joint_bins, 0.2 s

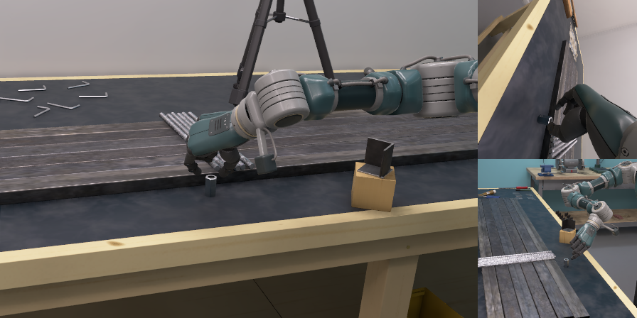R joints 68 27 -80 98 23 -77 24, 634 -36 912, 34 -48 -81, 81 59 -1, 17, tips 15 24 124, 15 69 126, 7 44 75, -10 40 66, -22 39 59. Torso joints 686. Camera -21 804 1353, 54 -76 -36, -80 -60 7

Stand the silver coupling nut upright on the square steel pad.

126 130 127 127 125 130 130 46 128 128 128 128 128 128 128 128 128 128 128 128 128 128 128 128
